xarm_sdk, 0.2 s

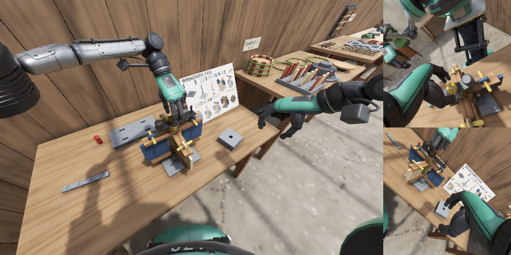R 381 -281 291, 0 1 -100, 76 64 0, 50, tips 15 14 124, 24 79 125, 6 79 125, -10 40 66, -22 39 59. L 487 46 280, 0 1 -100, 81 59 1, 40, tips 15 -19 124, 24 -74 125, 6 -74 125, -10 -40 61, -22 -40 55. Base. Head -3 41. Camera 123 -5 591, 68 -4 -73, -6 -100 1
right.set_servo_cartesian([381.4, -281.0, 291.4, 179.8, -0.3, 130.1])
right.set_gripper_position(442)
right.move_thumb(14.7, 14.4, 124.0)
right.move_index(23.8, 79.3, 125.2)
right.move_middle(6.1, 79.3, 124.9)
right.move_ring(-9.7, 39.8, 66.0)
right.move_little(-21.5, 39.2, 59.3)
left.set_servo_cartesian([486.8, 45.8, 279.8, 179.5, -0.6, 125.9])
left.set_gripper_position(353)
left.move_thumb(15.2, -19.1, 124.4)
left.move_index(24.0, -73.9, 124.9)
left.move_middle(6.4, -74.0, 125.1)
left.move_ring(-9.9, -40.2, 60.9)
left.move_little(-21.6, -39.6, 55.1)
base.move(0.0, 0.0, 0.0)
head.move(-3.4, 41.5)

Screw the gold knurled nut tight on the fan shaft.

right.set_servo_cartesian([381.1, -281.1, 291.4, 179.8, -0.2, 130.1])
right.set_gripper_position(441)
right.move_thumb(14.8, 14.4, 124.0)
right.move_index(23.8, 79.4, 125.2)
right.move_middle(6.1, 79.4, 124.8)
right.move_ring(-9.8, 39.8, 66.0)
right.move_little(-21.3, 39.3, 59.4)
left.set_servo_cartesian([485.8, 45.7, 280.3, 179.9, -0.3, 155.4])
left.set_gripper_position(352)
left.move_thumb(15.0, -19.3, 124.4)
left.move_index(23.9, -74.0, 124.9)
left.move_middle(6.4, -74.1, 125.1)
left.move_ring(-9.9, -40.2, 64.9)
left.move_little(-21.6, -39.6, 58.1)
base.move(0.0, -0.2, 0.0)
